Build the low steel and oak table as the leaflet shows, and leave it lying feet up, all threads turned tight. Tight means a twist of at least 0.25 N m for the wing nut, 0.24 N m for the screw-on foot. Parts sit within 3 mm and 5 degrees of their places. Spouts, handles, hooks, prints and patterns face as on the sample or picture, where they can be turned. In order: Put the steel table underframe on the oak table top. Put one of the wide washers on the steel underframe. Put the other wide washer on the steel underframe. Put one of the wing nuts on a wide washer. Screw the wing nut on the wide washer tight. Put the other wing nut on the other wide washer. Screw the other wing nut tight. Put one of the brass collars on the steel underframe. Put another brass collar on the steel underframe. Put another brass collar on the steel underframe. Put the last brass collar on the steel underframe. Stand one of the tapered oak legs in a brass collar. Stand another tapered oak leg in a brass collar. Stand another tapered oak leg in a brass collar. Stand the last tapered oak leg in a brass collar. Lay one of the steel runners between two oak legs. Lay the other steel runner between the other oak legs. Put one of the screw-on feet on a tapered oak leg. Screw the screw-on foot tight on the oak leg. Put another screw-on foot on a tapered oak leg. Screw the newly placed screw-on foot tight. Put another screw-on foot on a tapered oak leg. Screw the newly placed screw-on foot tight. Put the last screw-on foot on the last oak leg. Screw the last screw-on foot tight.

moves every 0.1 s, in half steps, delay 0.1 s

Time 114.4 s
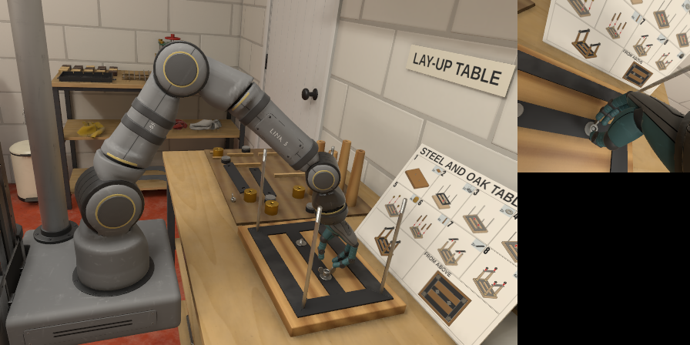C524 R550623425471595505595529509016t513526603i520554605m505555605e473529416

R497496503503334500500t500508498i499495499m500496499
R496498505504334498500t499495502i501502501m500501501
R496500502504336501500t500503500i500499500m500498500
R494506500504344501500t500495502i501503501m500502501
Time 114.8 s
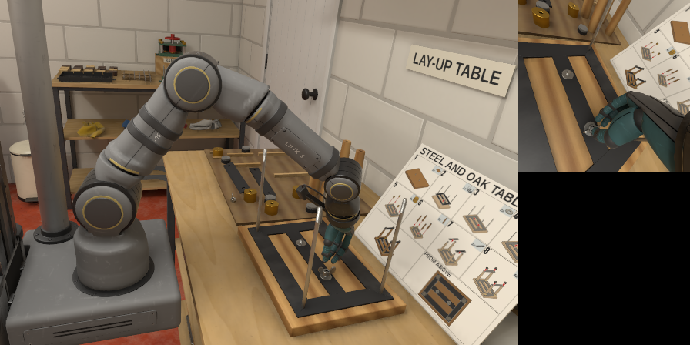C524 R549623425477595481553529580012t513528604i520552605m505553605e480533409

R494514498503364500500t500497501
R497524497503422500500
R501532498500488500500i500501500
R503532500500558500500
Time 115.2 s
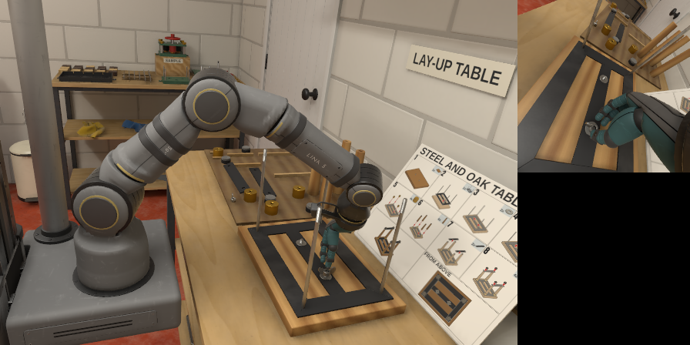C524 R549626424490596473505528596016t513525605i520554605m505554605e486538407

R506524500500606500500
R506514500500636500500
R507506498500648500500
R507502495500652500500
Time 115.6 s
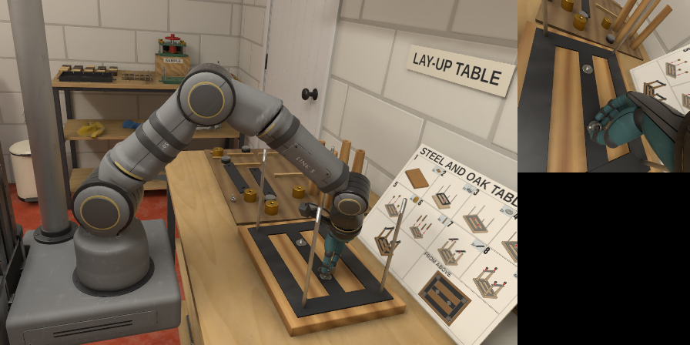C524 R550629425475595483560528575017t513525605i520554605m505555605e482535409

R505500494501652498500
R505500494501654498500m500499500e458482569
R504500493501654498500e461492587
R504500493500654497500
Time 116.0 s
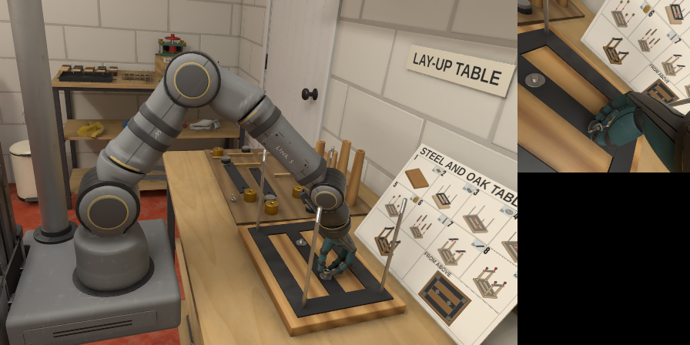C524 R550629424471595507596529506018t512524605i520554605m506555605e475531418

R502498491498654499500
R501498493498654499500
R501496493498654499500t501501499m499498500
R500496494497654497500
